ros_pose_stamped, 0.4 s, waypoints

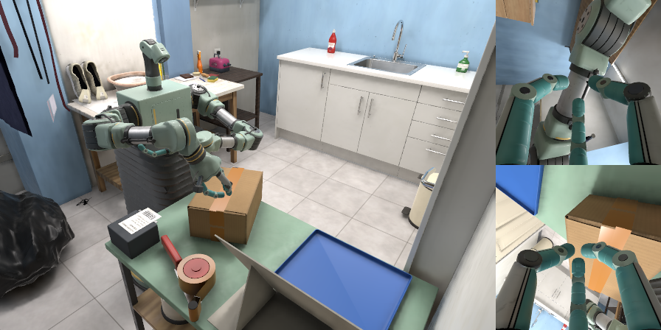R 662 -221 989, 25 44 -86, -96 2 -27, 10, tips 0 -14 146, 11 6 146, -11 6 146. L 315 -264 1065, -27 -92 29, 70 2 71, 30, tips 0 23 146, 19 -11 147, -20 -11 147. Base. Camera 1230 -787 1544, -56 66 -50, 76 65 1
right_pose: {position: {x: 0.6621, y: -0.2209, z: 0.9894}, orientation: {x: -0.696, y: 0.669, z: 0.065, w: 0.253}}
right_gripper: {position: 0.0105}
right_thumb: {thumb_x: 0.0000, thumb_y: -0.0139, thumb_z: 0.1465}
right_index: {index_x: 0.0114, index_y: 0.0060, index_z: 0.1460}
right_middle: {middle_x: -0.0111, middle_y: 0.0065, middle_z: 0.1459}
left_pose: {position: {x: 0.3152, y: -0.2638, z: 1.0645}, orientation: {x: 0.581, y: 0.133, z: -0.393, w: 0.700}}
left_gripper: {position: 0.0298}
left_thumb: {thumb_x: 0.0000, thumb_y: 0.0231, thumb_z: 0.1464}
left_index: {index_x: 0.0193, index_y: -0.0112, index_z: 0.1468}
left_middle: {middle_x: -0.0202, middle_y: -0.0114, middle_z: 0.1469}
base: {forward: 0.0000, left: 0.0000, turn_left: 0.000}

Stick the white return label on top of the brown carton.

right_pose: {position: {x: 0.6729, y: -0.2156, z: 0.9985}, orientation: {x: -0.804, y: 0.524, z: -0.027, w: 0.279}}
right_gripper: {position: 0.0120}
right_thumb: {thumb_x: 0.0000, thumb_y: -0.0147, thumb_z: 0.1463}
right_index: {index_x: 0.0122, index_y: 0.0067, index_z: 0.1464}
right_middle: {middle_x: -0.0122, middle_y: 0.0070, middle_z: 0.1463}
left_pose: {position: {x: 0.3524, y: -0.3016, z: 0.9524}, orientation: {x: 0.704, y: 0.160, z: -0.148, w: 0.676}}
left_gripper: {position: 0.0296}
left_thumb: {thumb_x: 0.0000, thumb_y: 0.0226, thumb_z: 0.1463}
left_index: {index_x: 0.0196, index_y: -0.0113, index_z: 0.1469}
left_middle: {middle_x: -0.0197, middle_y: -0.0117, middle_z: 0.1461}
base: {forward: 0.0000, left: 0.0001, turn_left: 0.000}
